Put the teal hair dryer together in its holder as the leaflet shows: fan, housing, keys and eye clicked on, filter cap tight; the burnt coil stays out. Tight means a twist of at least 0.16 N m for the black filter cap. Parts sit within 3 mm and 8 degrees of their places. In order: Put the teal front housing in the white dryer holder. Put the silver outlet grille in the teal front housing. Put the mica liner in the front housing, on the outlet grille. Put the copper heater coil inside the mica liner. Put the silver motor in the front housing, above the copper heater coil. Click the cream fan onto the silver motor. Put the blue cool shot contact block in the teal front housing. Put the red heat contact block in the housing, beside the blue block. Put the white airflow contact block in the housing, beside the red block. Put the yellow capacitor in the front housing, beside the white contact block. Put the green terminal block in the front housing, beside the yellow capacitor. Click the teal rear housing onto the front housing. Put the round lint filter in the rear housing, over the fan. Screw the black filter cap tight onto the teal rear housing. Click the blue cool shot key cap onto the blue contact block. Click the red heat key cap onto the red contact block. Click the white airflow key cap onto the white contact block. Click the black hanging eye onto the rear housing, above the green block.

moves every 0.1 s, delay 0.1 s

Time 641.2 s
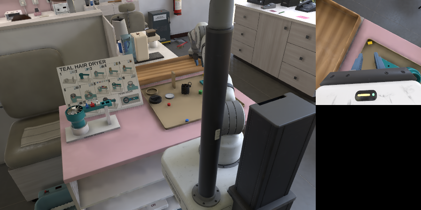C534 R558666610521594528581500441034e545583503

R516528512
R506520505
R502513501
R500507500
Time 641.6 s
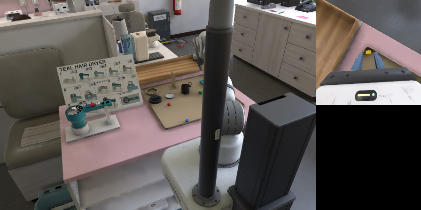C534 R564677615521593530582500443034e549597508

hold
R500500500
hold
hold
hold
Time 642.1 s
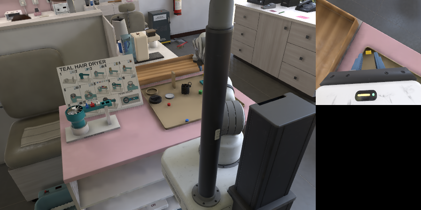C534 R564677615521593530582500443034e549597508

R502504502499500500500
R503509504498500501500
R504514504497501502500
R503515503
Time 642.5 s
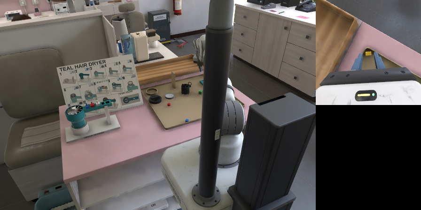C534 R565680616520594529582500443034e550601509

R502512501
R500508501
hold
hold
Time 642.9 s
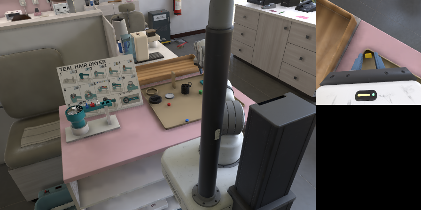C534 R566684617520594527582500442034e551608510

hold
R500500499500500500466
hold
hold
hold
